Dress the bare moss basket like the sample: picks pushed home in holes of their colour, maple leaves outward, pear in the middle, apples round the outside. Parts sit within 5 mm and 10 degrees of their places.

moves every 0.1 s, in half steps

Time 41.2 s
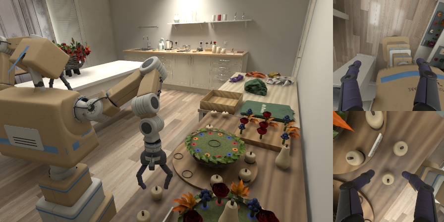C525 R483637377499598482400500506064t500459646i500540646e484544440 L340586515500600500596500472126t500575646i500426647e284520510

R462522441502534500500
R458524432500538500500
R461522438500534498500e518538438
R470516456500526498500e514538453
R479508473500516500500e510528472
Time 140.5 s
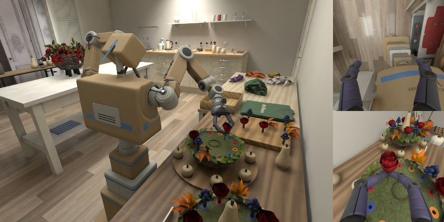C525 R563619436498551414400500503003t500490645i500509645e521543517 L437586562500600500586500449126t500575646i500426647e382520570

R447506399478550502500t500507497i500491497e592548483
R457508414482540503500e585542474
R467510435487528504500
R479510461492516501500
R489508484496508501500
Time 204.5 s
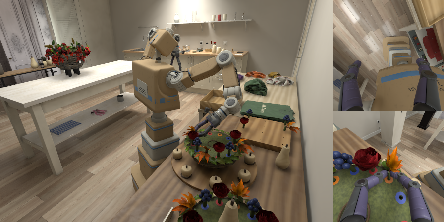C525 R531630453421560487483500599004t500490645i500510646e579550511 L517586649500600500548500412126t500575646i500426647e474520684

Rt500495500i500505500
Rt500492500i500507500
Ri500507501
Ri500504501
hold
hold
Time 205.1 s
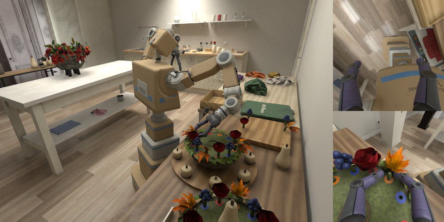C525 R531630453421560487483500599020t500481645i500518647e579550511 L517586649500600500548500412126t500575646i500426647e474520684

R503500504t500500501
R507502505
hold
hold
hold
Rt500506500i500495500
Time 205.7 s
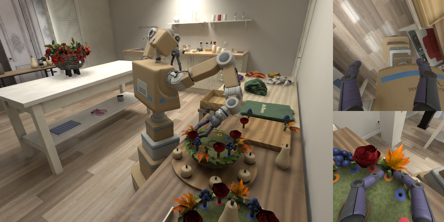C525 R532631454421560487483500599021t500481646i500518647e579550512 L517586649500600500548500412126t500575646i500426647e474520684

hold
Rt500506500i500495500
Rt500506500i500495500
Rt500506500i500495500
Rt500505498i500493497
Rt500509495i500486493
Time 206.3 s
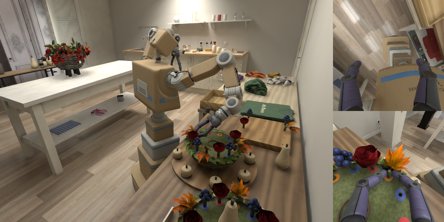C525 R532631454421560487483500599008t500489647i500513648e579550512 L517586649500600500548500412126t500575646i500426647e474520684

Rt500513493i500480490
hold
R498496502t500513494i500480491
hold
hold
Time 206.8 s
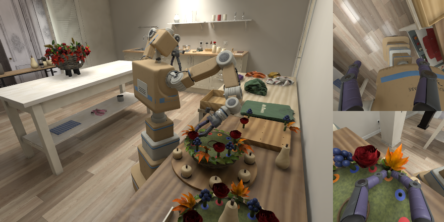C525 R532631454421560487483500599006t500490646i500512646e579550512 L517586649500600500548500412126t500575646i500426647e474520684

hold
R498504498500522500500
R497512494500538500500
R495514495500528500500
R496516499500510498500
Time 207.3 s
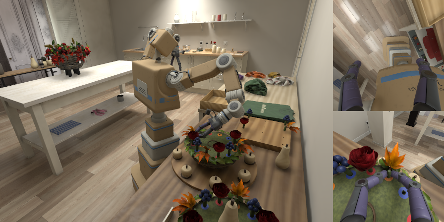C525 R532632453420559501502500600004t500491645i500511646e578553504 L517586649500600500548500412126t500575646i500426647e474520684

hold
hold
hold
R498500500
R500490500
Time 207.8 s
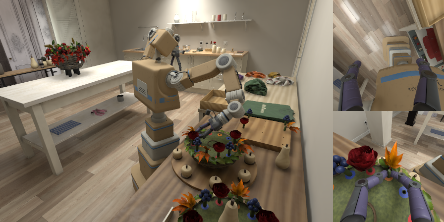C525 R532632453420560502502500600003t500491645i500511646e578553503 L517586649500600500548500412126t500575646i500426647e474520684

R500490500
hold
hold
Rt500508497i500486494
Rt500503499i500495498
Rt500499500i500501500
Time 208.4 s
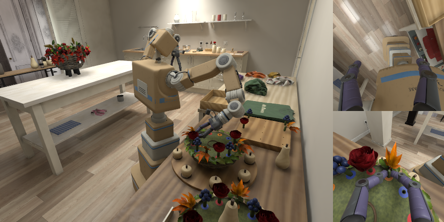C525 R532632453420560502502500600004t500491646i500511646e577552504 L517586649500600500548500412126t500575646i500426647e474520684

Rt500497500i500503500
R498494502t500495500i500505500
Rt500493500i500506500
Ri500504500
hold
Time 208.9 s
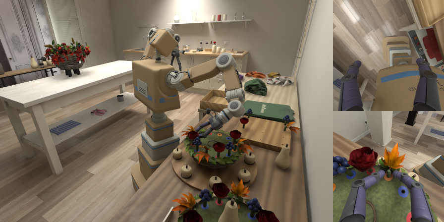C525 R532631454420560502502500600019t500483646i500518647e577552504 L517586649500600500548500412126t500575646i500426647e474520684

hold
R504494499t500499500
R514488500t500497500i500502500
R531480505500496500500
R550478510500490500500
R573480526500474500500
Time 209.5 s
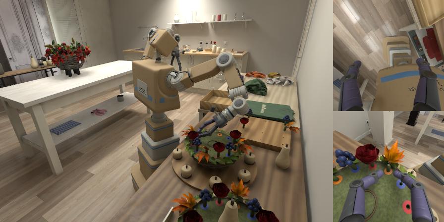C525 R540628454420560499498500600023t500480646i500519647e579551508 L517586649500600500548500412126t500575646i500426647e474520684

R590486542500458500500
R602492554500446498500e517490605
R611496561502438498500
R612500562502436498500
R612506562502434498500
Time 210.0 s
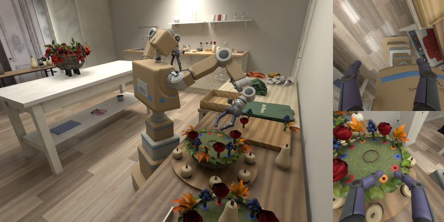C525 R568627467431561461450500587024t500480646i500520647e582549537 L517586649500600500548500412126t500575646i500426647e474520684

R611510561502434498500
R607514559502436500500
R609514559502434500500
R611514559502434498500e480536585
R609516559502434498500e478540577
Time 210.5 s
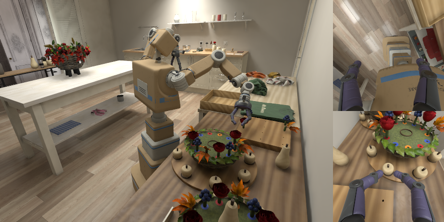C525 R600631482466562429409499542024t500480646i500520647e578556562 L517586649500600500548500412126t500575646i500426647e474520684

R609516559502434498500
R609514555502434498500
R608514553502434498500
R610514555502434500500
R610512551502434500500
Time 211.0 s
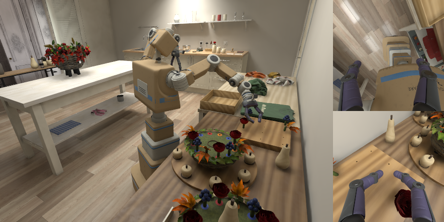C525 R631637497512563423401499484024t500480646i500520647e574564574 L517586649500600500548500412126t500575646i500426647e474520684

R612514550502432500500
R609514549502434498500e512518490
R611514548502432498500e521518478
R611512544502434498500
R596514539502442500500
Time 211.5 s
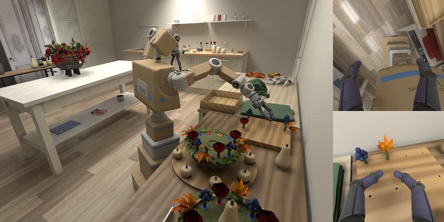C525 R662642512553564445429499430024t500480646i500520647e578570572 L517586649500600500548500412126t500575646i500426647e474520684

R580514529502452500500
R552512518502468498500
R530510507502480498500
R512502500
R502498498
